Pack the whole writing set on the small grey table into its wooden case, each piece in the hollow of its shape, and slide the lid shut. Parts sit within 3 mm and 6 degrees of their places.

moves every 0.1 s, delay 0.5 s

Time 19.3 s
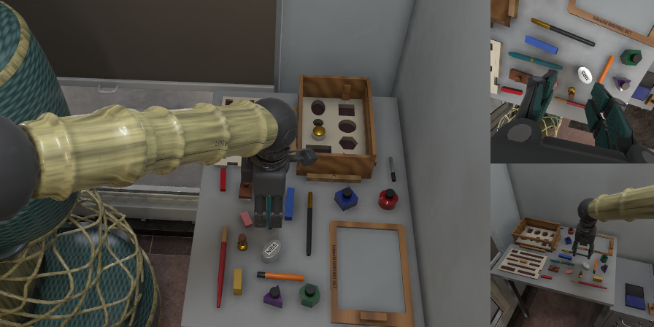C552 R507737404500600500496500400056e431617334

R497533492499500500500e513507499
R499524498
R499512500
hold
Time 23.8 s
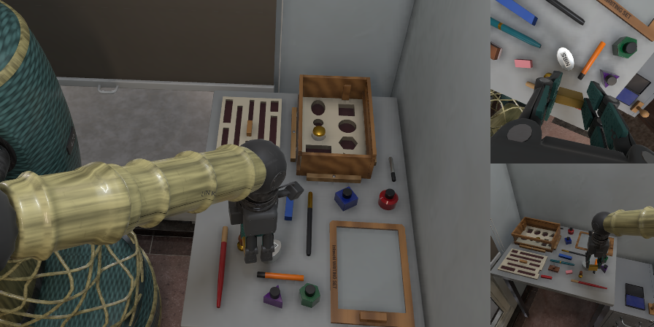C552 R504745396498600499518499402043e430623325

R518495530501483501500e525510514
R518495529501483501500e524510515
R517495530502482501500
R517495531502482501500
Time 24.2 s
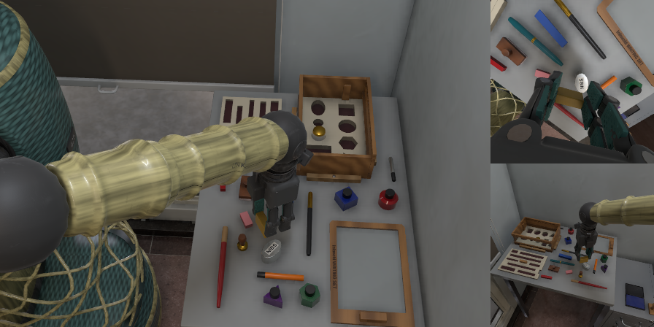C552 R512743409495600500544502410043e441625332

R517495530502483501500
R517495530502483501500
R517495530502483501500e522512518
R517495531502483501500e522513519
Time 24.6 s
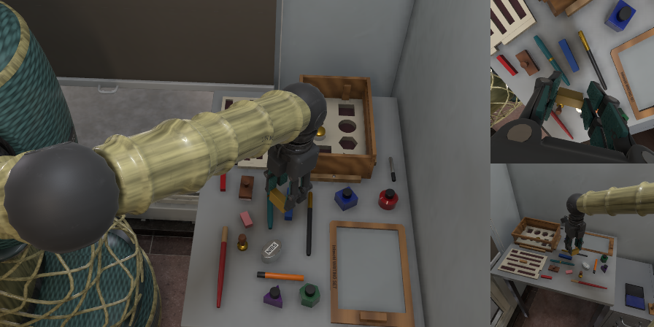C552 R519741423493600499567504426043e452629339

R517495531502482501500e521512520
R517495530502482500500e520512521
R517496530502483500500e519512522
R517497529502484501500e519513522
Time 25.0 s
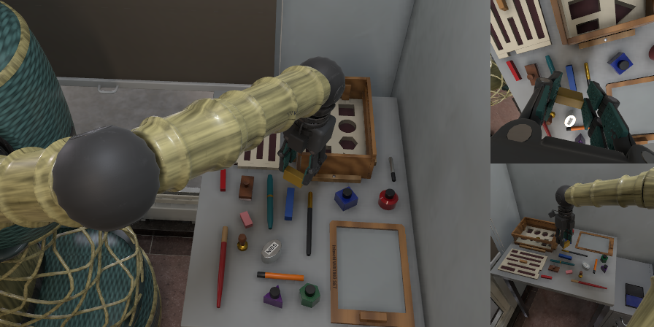C552 R526738437491600500584508446043e462633348

R515502526502485501500e518514520
R512511522502487501500e517516517
R507524513501492500500e514517511
R503535506e512517506
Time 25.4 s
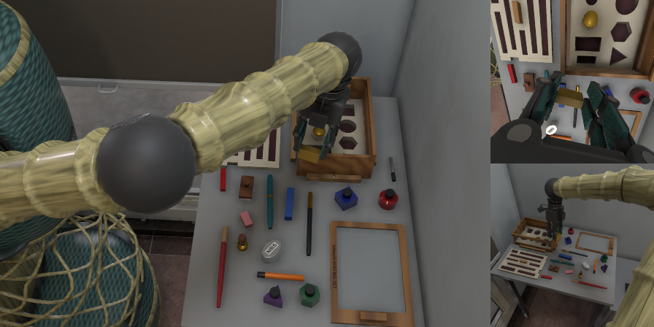C552 R535736452489599500596511474043e473640360

R501534501
R500525500
R499513500
hold
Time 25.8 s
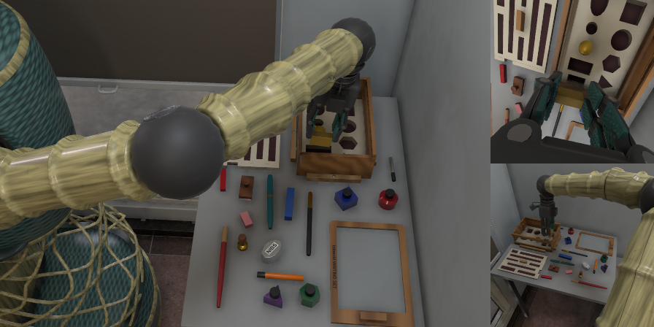C552 R540741461487599500599513493043e480647368

R500499500
hold
R500501500
R500503500
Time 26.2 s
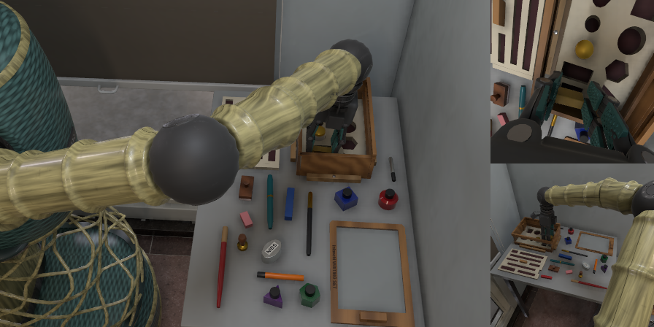C552 R540753462487599500599513493043e483651369

R500506500
R500507500
R499508500
R499510500
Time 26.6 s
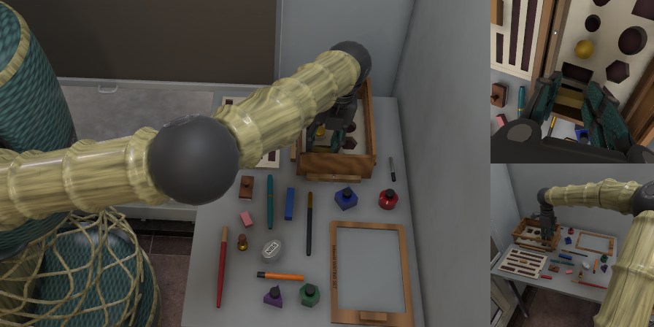C552 R540753462488599500599512493043e483651369

R500510501
R500506501
R500502500
hold
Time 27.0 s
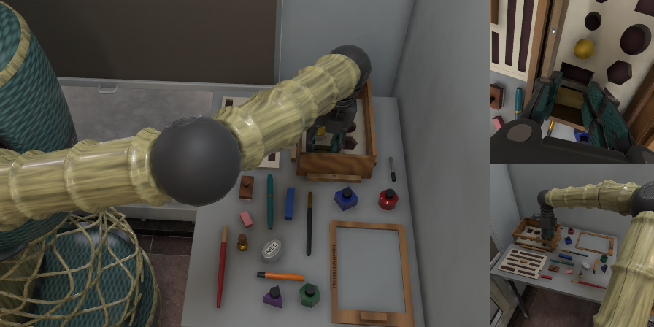C552 R540755462488599500599512493043e484652369

hold
R500500500500500500510
R500499501500500500504
hold
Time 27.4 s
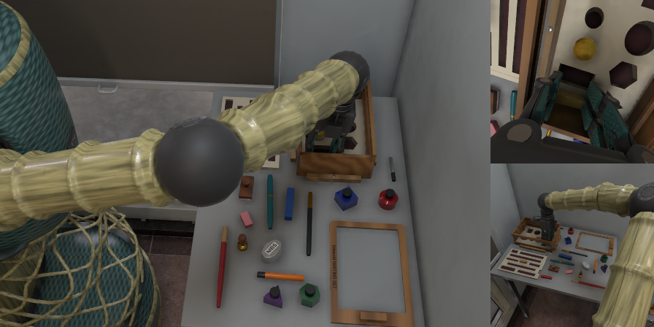C552 R540759462488599500599512493043e485653370

R499500500
hold
hold
hold
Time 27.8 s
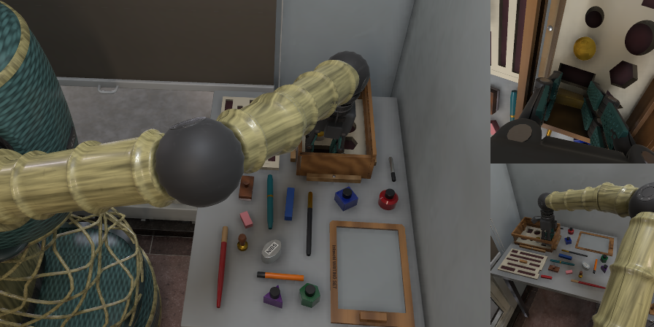C552 R540759462488599500599512493048e485653370

hold
hold
R500493500e499499496
R500482501
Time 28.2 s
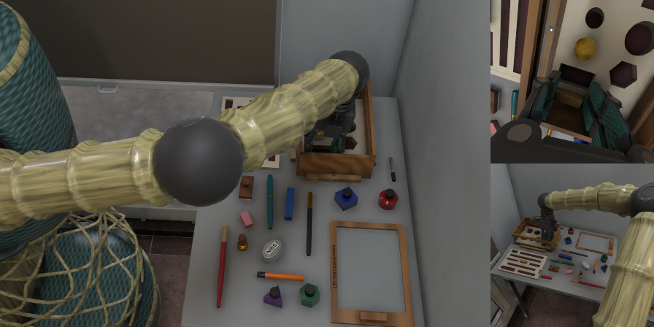C552 R540758462487599500599513493047e485653370

R500468501
R498459499
R492460491500499499500e484482485
R484469481500499499482
R476483470500500499500
R470494464500500498500
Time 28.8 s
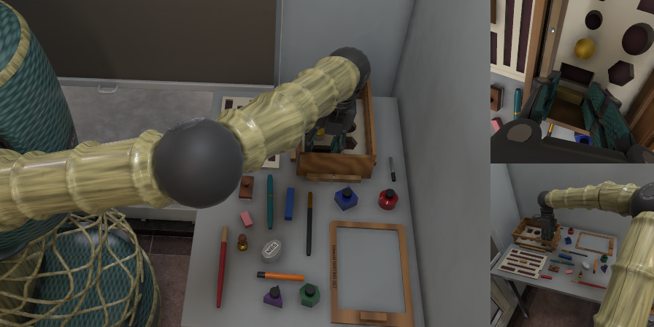C552 R540755462487599500599512493047e484652369

R467499461500499498500e472491457
R466499460500499498500e471495456
R467500460500499498500e469495458
R466500460499500498500e467496460
